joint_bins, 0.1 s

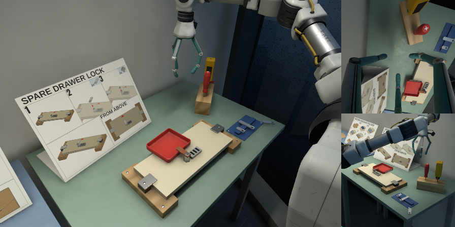R joints 130 38 -123 67 -62 90 37, 659 -256 217, 0 1 -100, -96 28 0, 75, tips 0 -44 199, 38 22 199, -38 22 199. Torso joints 249. Base. Camera 83 406 625, 56 -59 -58, -71 -71 3

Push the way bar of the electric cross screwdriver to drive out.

126 127 128 111 128 134 118 110 128 128 128 128 128 128 128 128 128 128 128 128 128
